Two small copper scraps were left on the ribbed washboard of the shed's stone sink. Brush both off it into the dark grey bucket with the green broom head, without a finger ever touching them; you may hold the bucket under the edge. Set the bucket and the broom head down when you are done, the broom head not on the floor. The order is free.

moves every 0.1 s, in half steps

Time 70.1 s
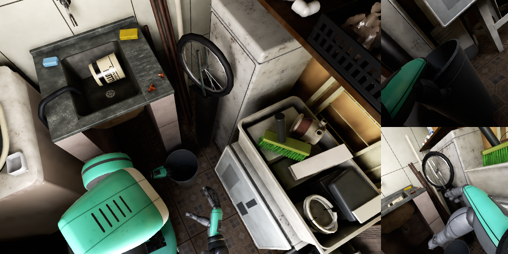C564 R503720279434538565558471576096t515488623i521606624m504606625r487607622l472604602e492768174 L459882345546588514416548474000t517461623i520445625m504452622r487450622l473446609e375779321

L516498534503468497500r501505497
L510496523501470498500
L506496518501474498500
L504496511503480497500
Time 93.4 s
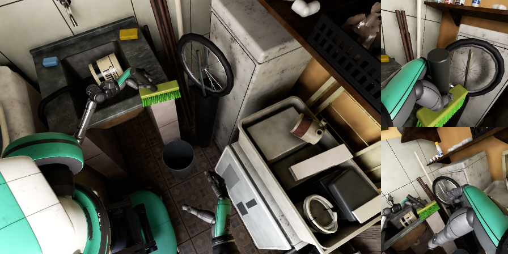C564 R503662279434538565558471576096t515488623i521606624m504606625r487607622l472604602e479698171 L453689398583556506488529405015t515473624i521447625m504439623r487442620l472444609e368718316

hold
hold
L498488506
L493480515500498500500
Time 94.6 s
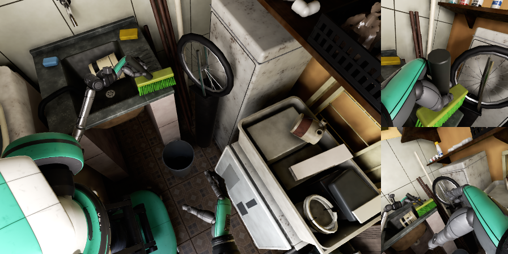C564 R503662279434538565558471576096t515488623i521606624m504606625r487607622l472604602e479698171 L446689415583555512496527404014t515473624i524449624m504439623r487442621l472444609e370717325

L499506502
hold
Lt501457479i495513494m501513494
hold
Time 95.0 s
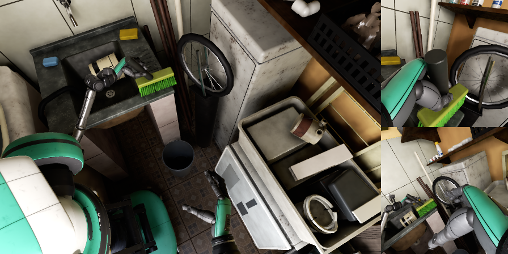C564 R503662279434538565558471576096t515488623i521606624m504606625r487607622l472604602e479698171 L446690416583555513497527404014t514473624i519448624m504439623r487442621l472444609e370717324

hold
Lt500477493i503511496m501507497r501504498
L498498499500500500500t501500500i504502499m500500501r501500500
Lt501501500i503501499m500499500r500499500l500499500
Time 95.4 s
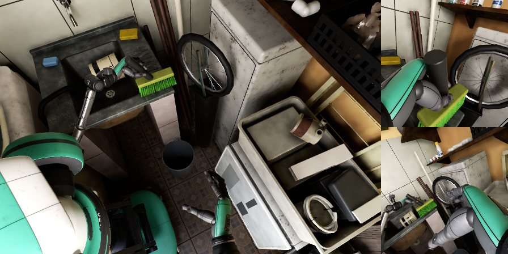C564 R503662279434538565558471576096t515488623i521606624m504606625r487607622l472604602e479698171 L446690416583555512496527404017t514475624i521447624m504438624r487442621l472444609e370717324

Lt501501500i501499500m500499500r500498500l500498500
Lt500501500i500498500m500498500r500498500l500497500
Lt500501500i500497500m500497500r500497500l500496500
L500500500t500505500i500486501m500491501r500490500l500489500
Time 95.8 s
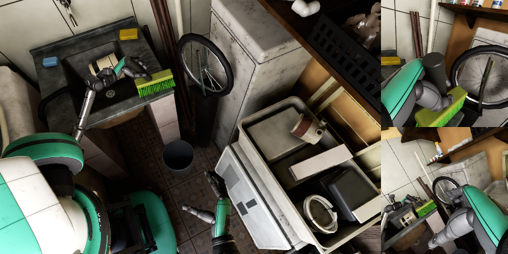C564 R503662278434538565558471576096t515488623i521606624m504606625r487607622l472604602e479698171 L446689415583555513497527404020t515476624i521445624m504436624r487439621l472440609e370717324

Lt500509500i500480501m500485501r500485501l500482500
Li500481501m500487501r501487501
Lm500494500r501491500l500489500
Lt501501500m501500500
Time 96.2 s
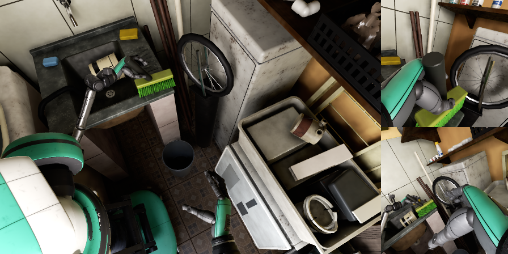C564 R503662278434538565558471576096t515488623i521606624m504606625r487607622l472604602e479698171 L446689416583555513496527404047t514485624i521423625m504421625r488423621l472421610e370717324

Lr500498500
L496496499t500503500i500495500m500497500r500496500l500496500
L488492498t500507500i500492500m500492500r500492500l501494500
L473482496
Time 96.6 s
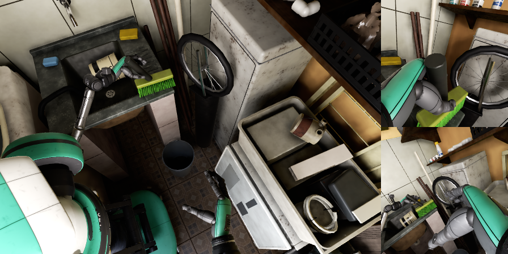C564 R503662278434538565558471576096t515488623i521606624m504606625r487607622l472604602e479698171 L445688415583555513497527404057t515489624i521417626m504417625r488416621l473415610e369717324

L457472493l500496499
L445462492
L437460492
L429470499500498500500
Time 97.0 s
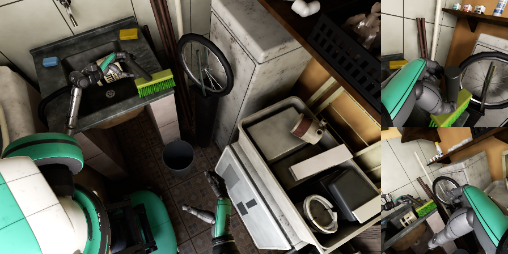C564 R503662278434538565558471576096t515488623i521606624m504606625r487607622l472604602e479698171 L433681414583555513497527404061t515491624i521415625m504414625r488414621l473412609e364715324

L424492508497494500500
L427512518496492502500
L433524523496492502500
L447524521497494503500
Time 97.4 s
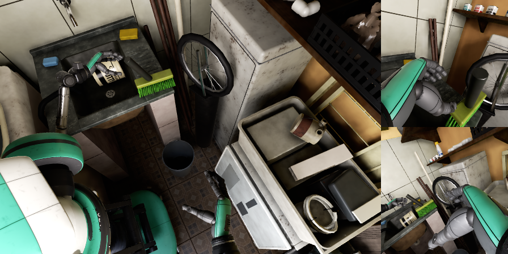C564 R503662278434538565558471576096t515488623i521606624m504606625r487607622l472604602e479698171 L419684417581556516501525403061t515492624i521415625m504414625r488414621l473412609e360714321

L463520517499494502500
L480512509
hold
hold
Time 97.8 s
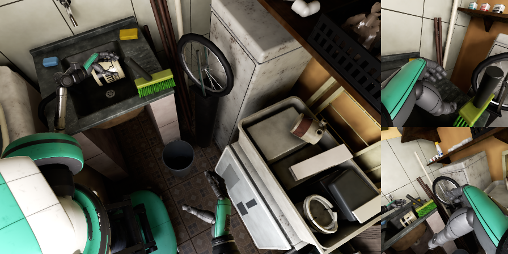C564 R503662278434538565558471576096t515488623i521606624m504606625r487607622l472604602e479698171 L415686419581557517503525403061t515492624i521415625m504414625r488414621l473412609e359714320

hold
hold
hold
hold
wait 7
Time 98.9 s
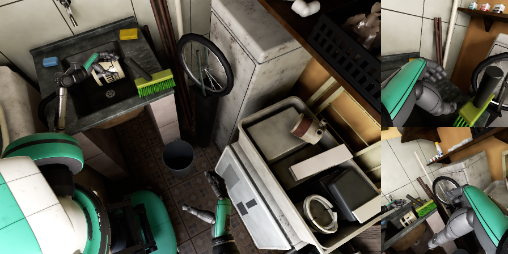C564 R503662278434538565558471576096t515488623i521606624m504606625r487607622l472604602e479698171 L415686419581557517503525403061t515492624i521415625m504414625r488414621l473412609e359714320

hold
hold
hold
hold
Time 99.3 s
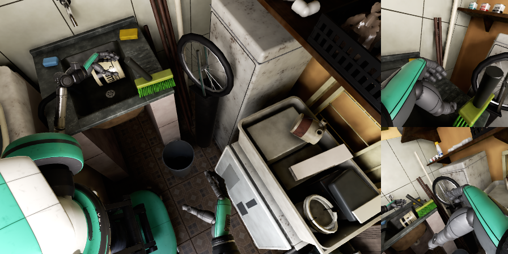C564 R503662278434538565558471576096t515488623i521606624m504606625r487607622l472604602e479698171 L415686419581557517503525403061t515492624i521415625m504414625r488414621l473412609e359714320

done
